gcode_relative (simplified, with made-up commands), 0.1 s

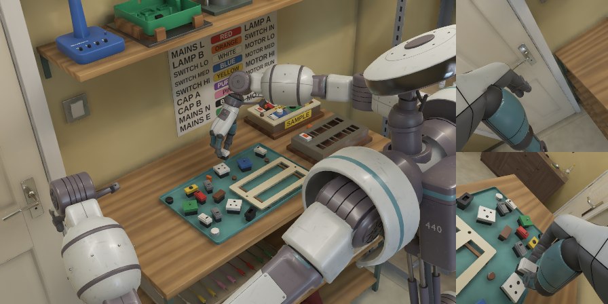R 820 -90 131, 13 2 -99, -17 99 0, 8, tips 21 38 153, 24 76 155, 9 55 80. L 589 574 289, 0 0 -100, -100 0 0, 119, tips 21 14 152, 30 -130 154, 6 -130 154. Base. Camera -496 923 1249, 65 -51 -56, -65 -76 -5

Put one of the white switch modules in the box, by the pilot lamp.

T1 G91 G1 X-10.9 Y-22.8 Z1.8 A0.1 B-0.1 C-1.0 S0.0
